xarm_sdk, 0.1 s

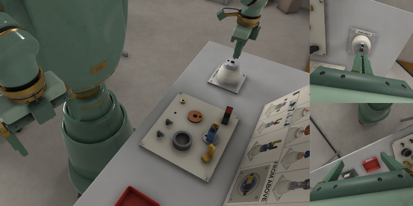R 348 -250 226, 0 0 -100, 0 100 0, 110. L 419 401 118, 0 1 -100, -23 97 1, 6. Base. Camera 703 -303 635, -47 48 -74, 71 70 0
right.set_servo_cartesian([347.7, -249.9, 225.6, -180.0, 0.0, -180.0])
right.set_gripper_position(850)
left.set_servo_cartesian([419.3, 401.0, 118.2, 179.6, 0.0, -166.8])
left.set_gripper_position(43)
base.move(0.0, 0.0, 0.0)

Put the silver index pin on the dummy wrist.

right.set_servo_cartesian([347.7, -250.1, 225.5, -180.0, 0.0, -180.0])
left.set_servo_cartesian([414.2, 399.6, 115.8, 179.6, 0.0, -166.8])
left.set_gripper_position(0)
base.move(0.0, -0.1, 0.0)
